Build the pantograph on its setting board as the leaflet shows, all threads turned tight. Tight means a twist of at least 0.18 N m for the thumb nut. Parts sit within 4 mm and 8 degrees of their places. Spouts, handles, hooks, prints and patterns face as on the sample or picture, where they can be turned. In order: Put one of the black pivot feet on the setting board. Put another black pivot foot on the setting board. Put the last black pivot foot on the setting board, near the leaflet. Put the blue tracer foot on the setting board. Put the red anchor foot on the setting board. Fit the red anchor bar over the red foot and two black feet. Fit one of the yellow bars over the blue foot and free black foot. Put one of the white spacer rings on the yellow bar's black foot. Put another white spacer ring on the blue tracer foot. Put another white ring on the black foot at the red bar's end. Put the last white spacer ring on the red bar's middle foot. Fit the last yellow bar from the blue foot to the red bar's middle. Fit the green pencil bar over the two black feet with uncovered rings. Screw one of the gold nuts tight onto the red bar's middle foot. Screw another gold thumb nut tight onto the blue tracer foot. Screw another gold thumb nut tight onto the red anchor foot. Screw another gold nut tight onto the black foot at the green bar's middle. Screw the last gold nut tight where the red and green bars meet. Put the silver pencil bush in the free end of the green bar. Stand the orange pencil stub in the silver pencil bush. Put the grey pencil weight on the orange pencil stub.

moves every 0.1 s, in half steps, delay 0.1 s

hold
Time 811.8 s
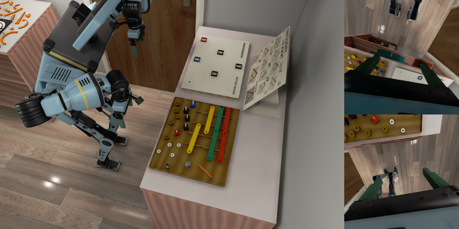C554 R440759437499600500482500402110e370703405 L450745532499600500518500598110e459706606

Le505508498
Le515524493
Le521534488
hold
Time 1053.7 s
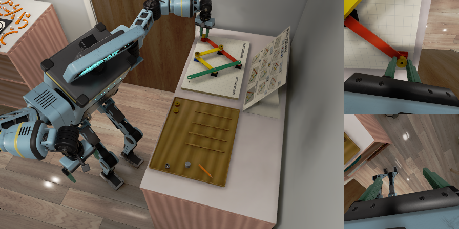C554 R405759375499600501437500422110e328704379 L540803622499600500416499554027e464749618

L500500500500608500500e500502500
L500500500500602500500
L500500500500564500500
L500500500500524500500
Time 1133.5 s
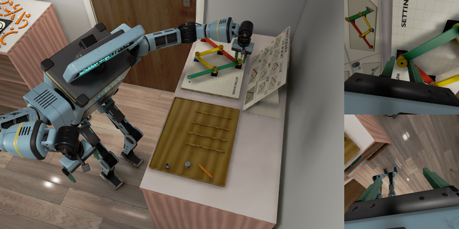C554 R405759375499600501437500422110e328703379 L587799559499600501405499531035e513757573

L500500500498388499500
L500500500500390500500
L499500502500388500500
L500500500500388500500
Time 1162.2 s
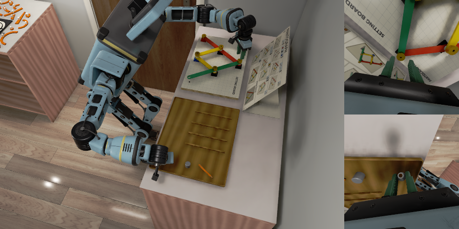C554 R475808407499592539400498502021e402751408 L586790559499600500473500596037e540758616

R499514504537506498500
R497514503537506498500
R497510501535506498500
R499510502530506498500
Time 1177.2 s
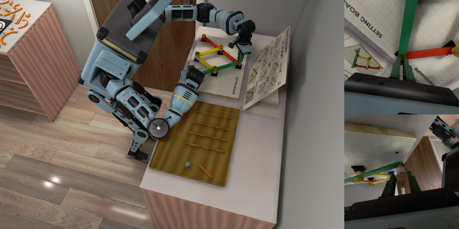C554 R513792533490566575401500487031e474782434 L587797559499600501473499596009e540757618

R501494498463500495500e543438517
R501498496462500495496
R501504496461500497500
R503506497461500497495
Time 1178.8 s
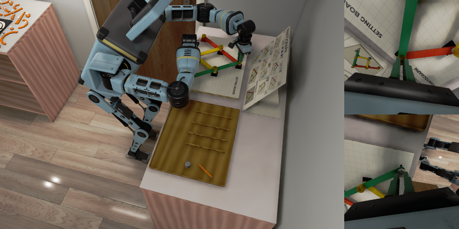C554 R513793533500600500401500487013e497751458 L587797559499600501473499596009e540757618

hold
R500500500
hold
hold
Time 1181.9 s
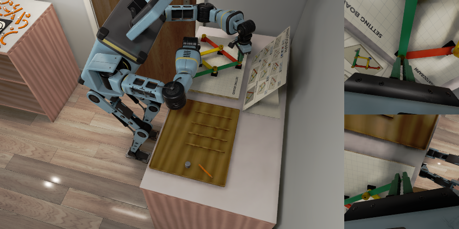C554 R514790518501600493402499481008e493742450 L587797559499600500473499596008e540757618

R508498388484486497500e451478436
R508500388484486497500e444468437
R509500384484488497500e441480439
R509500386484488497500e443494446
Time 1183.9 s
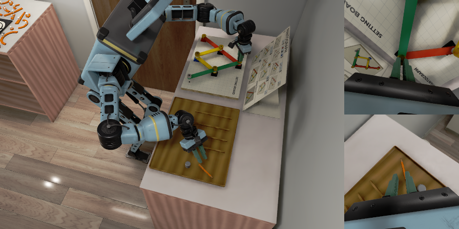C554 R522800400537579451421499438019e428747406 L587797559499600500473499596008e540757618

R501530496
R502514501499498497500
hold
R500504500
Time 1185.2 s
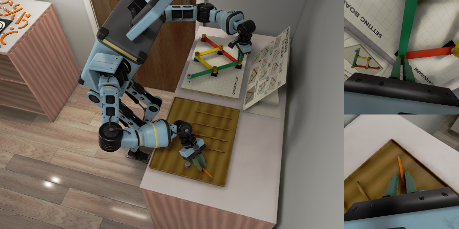C554 R522812398540577451423499436019e428752406 L587797559499600500473499596008e540757618

hold
R500502500500500500487
hold
hold
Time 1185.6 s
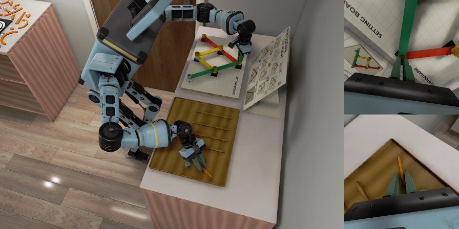C554 R522813399541577451423499436011e428752406 L587797559499600500473499596008e540757618

hold
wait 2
R501474498499500502497
R499442502502500505500e498478499
R500416517510500508500e502468501
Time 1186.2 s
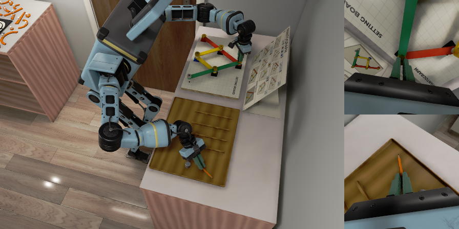C554 R522811398540577451423499436007e427751406 L587797559499600500473499596008e540757618

R498410535518500515500
R497418563521500518500
R493434585523500519500
R493450602524502521500
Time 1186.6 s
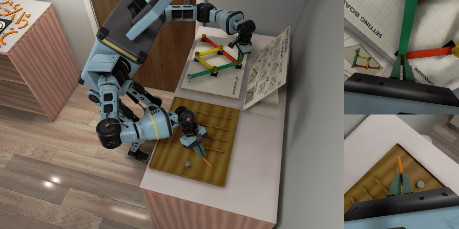C554 R521792406533586460423499436007e429745407 L587797559499600500473499596008e540757618

R493464608526502522500e553470513
R492476612528502523500e552472514
R491480614528502523500e553474517
R492484616528500523500e560480522
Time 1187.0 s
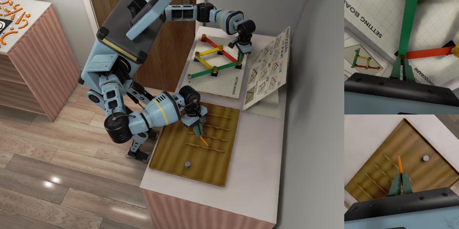C554 R519783429518596477423499436007e440738409 L587797559499600500473499596008e540757618

R494484619530500523500e560482523
R494486619530502523500
R496486619530502523500
R494488619529502525500
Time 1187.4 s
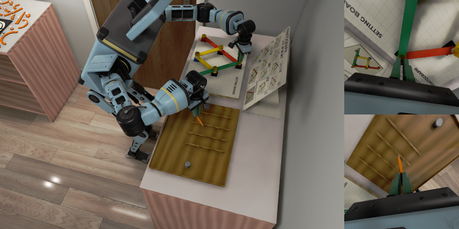C554 R517779454501600498423499437007e452734414 L587797559499600500473499596008e540757618

R494488617530502523500e560496534
R496488618532500524500e556496535
R496490618532500524500
R496492618532502524500
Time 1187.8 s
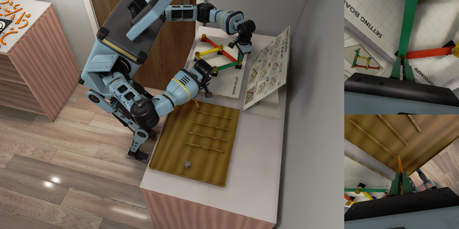C554 R515776480483596520422499437007e466734421 L587797559499600500473499596008e540757618

R494494617532502524500
R497494616532502524500
R498498614531502522500e550528543
R498504614531502522500e546530544
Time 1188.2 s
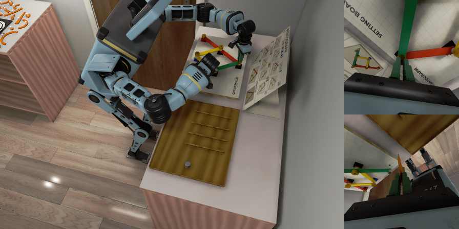C554 R514775506466585541422499438007e478738430 L587797559499600500473499596008e540757618

R497508609531502522500e543536545
R498516584526500518500e535544538
R499522555517500512500e521538524
R501518528510502508500
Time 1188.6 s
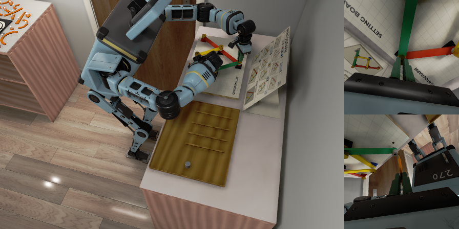C554 R513776528454568557422500438007e487746440 L587797559499600500473499596008e540757618

R501510509
hold
hold
hold
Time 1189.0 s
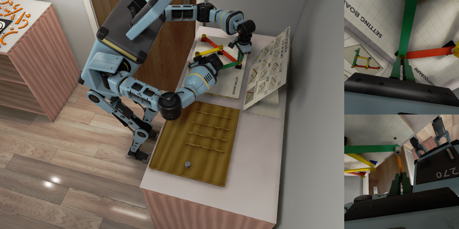C554 R513779532453564561421500439007e488749441 L587797559499600500473499596008e540757618

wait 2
R502506501498500499500
R502510501497500497500
R500510500
R500512500
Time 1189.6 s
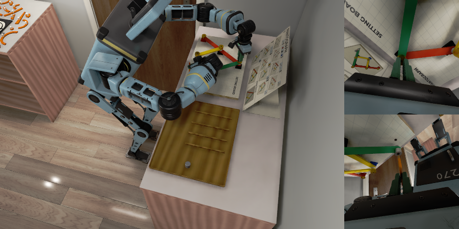C554 R513780532453565560421500439007e488749441 L587797559499600500473499596008e540757618

R500520500
R500526500
R502528501
R502526501
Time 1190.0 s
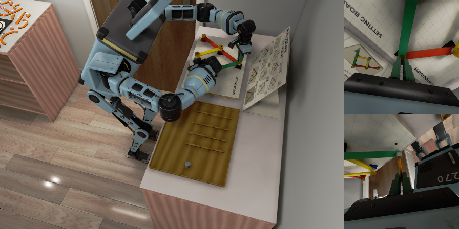C554 R513785532453565560421500439007e488751441 L587797559499600500473499596008e540757618

R502532501
R502542501
R504550499
R505556498
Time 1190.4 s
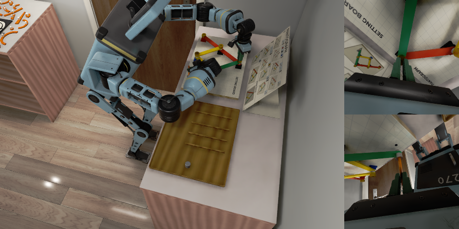C554 R513786532453564561421501438007e488754441 L586795559500600500473500596008e540756618

R507554498 L506528502
R508548496492500497504
R503502499500500500500 L503502499500500500500
hold
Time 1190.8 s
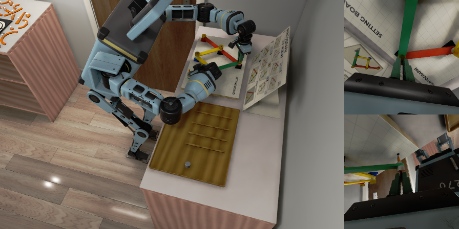C554 R513794532453565560421500438007e488757441 L587797559499600501473499596008e540757618

R503496499
hold
hold
hold
R503502499
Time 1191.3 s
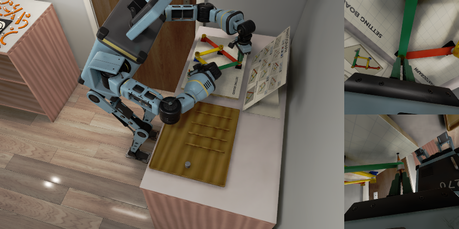C554 R513793532453565560421500439007e488757441 L587797559499600501473499596008e540757618

hold
R503504499
hold
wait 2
R501500498500500500510
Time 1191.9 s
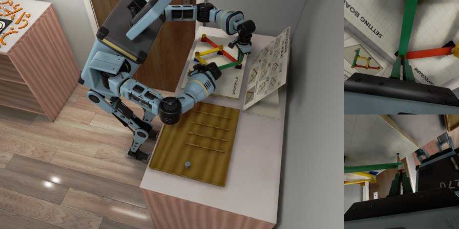C554 R513793532453564560421500439007e488757441 L587797559499600501473499596008e540757618

hold
hold
hold
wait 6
R500472500 L500476500
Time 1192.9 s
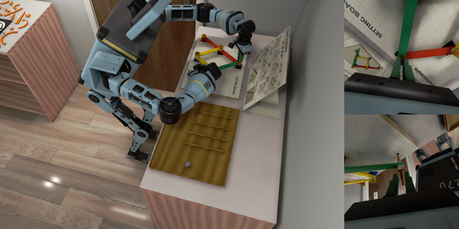C554 R513793532453564560421500439017e488757441 L587797559499600501473499596008e540757618

R499444497 L500450500500500500516e503464497
R496430475495498496500 L498430506e503444503
R495436449492494493503 L495430515500500500532e500444511
R495452418489490490500 L493434531e494450530
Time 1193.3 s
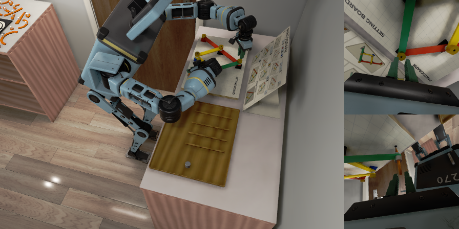C554 R513784530453566559421499438017e487752440 L587789560499600501473499596024e540750618

R494478398487488489500 L490446547500500500520e490452545
R493492389485488488500 L487462561e488466557
R491500388485488488503 L485480567499500502508e487480561
R492500387485488488500 L487490559
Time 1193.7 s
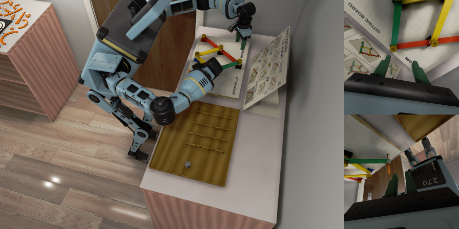C554 R512777509455575549426500432020e479745431 L585777569500600501473499596058e538741627

R494500387486488486500 L492494542
R492500385486488486500 L494498521
R492502385488488487504e449488465
R494502387488488487500 L500502500
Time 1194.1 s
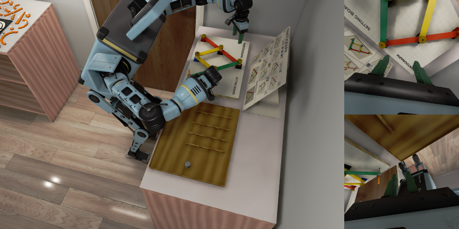C554 R510777484459583537432500426023e469743422 L582775579499600500473500596065e536740636

R492500387486488486500
R492502387486488486500e448486473 Le502500501
R493502389488488485503e447478477
R493500389488488485500e450480480
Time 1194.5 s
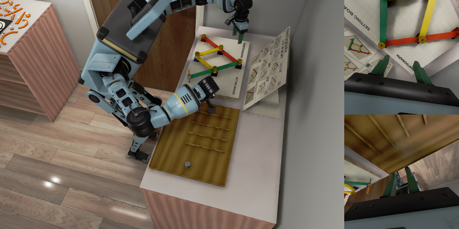C554 R508777460466590526439500421027e457741415 L582775579499600500473500596065e536740636

R493500389488488485500e451484483
R493502389489490483500e453492483
R492506391489490483504e457504485
R492516391489488483500e454508486
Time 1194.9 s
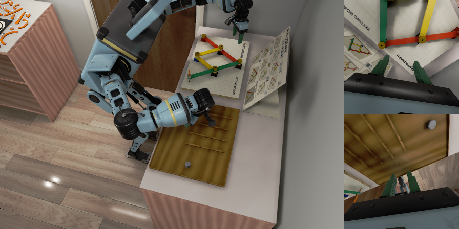C554 R507777435475595516446500416030e446738411 L582775579499600500473499596065e536739636

R493530395489488483500
R495548407489488483500
R495568420491488484503
R496586439491490484500
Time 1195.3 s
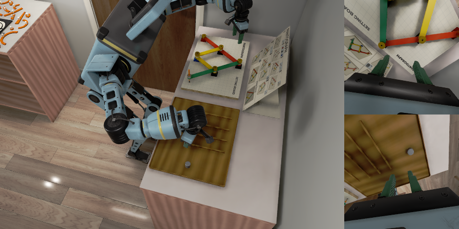C554 R506784413486599508454500411034e437741408 L582775579499600500473500596065e536740636

R497592461491490484500
R499574480494492487500
R500552494496494492500
R501528498498496495500
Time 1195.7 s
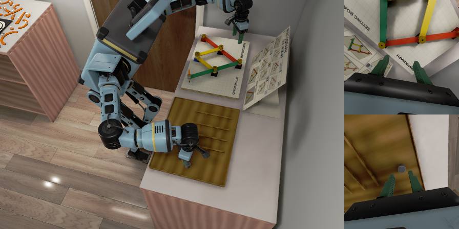C554 R505802403497600502461500408037e429747406 L582775579499600500473499596065e536740636

R500514500
hold
hold
hold
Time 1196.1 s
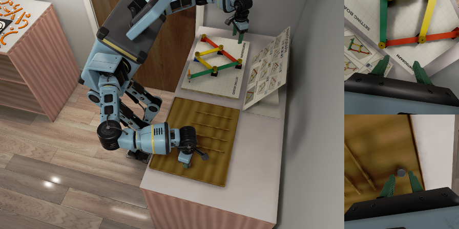C554 R505806403499600501462500407037e428748406 L582775579499600500473499596065e536740636

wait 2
R502520501
R503538499e506504500
R503534499e506502500
R503518499
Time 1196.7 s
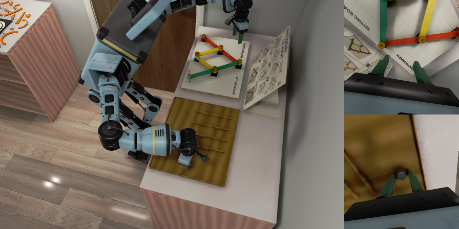C554 R505811403499600501462500407037e429749406 L582775579499600500473499596065e536740636

R500508500
hold
hold
R500500500500500500484
hold
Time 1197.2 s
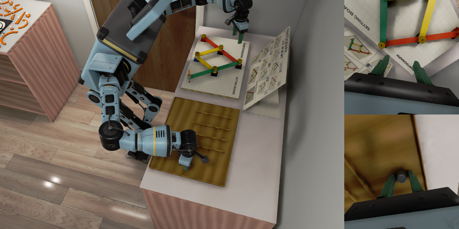C554 R505812403499600501462500407037e429749406 L582775579499600500473499596065e536740636

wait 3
R500500500500500500495
hold
hold
R500474500500500500504
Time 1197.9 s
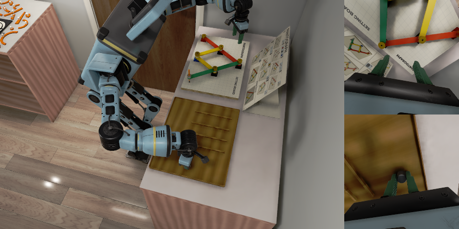C554 R505812403499600501462500407024e429749406 L582775579499600500473499596065e536740636

R500444500
R501418504500496500500
R500402511500492500500
R501400522500490500500
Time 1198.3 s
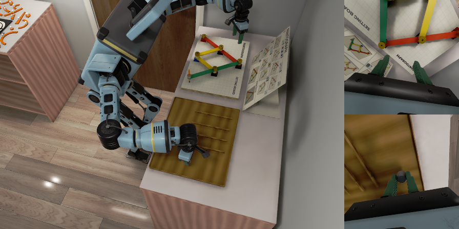C554 R505799403499600501464500407024e429747406 L582775579499600500473499596065e536740636

R502402535500488500500e511468504
R505410553500488500500e515464505
R504424567500490500500
R505444582499490502500
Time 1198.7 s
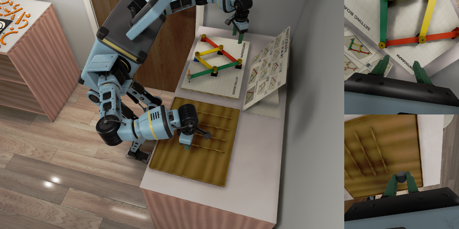C554 R506779412499600500472500404024e430741407 L582775579499600500473499596065e536739636

R507456594500490500500
R507476600502490501500
R506488602502490501500
R506496602500490500500e538484512
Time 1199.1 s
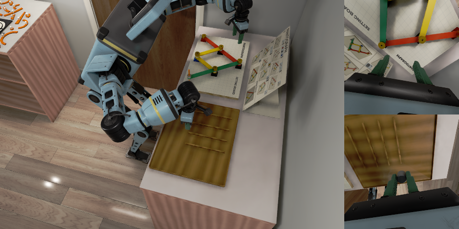C554 R507771433499600500479500402024e436737409 L582775579499600500473499596065e536740636

R507500606500490500500e543478515
R507500606502490501500
R507500606502490501500
R507500605502490501500
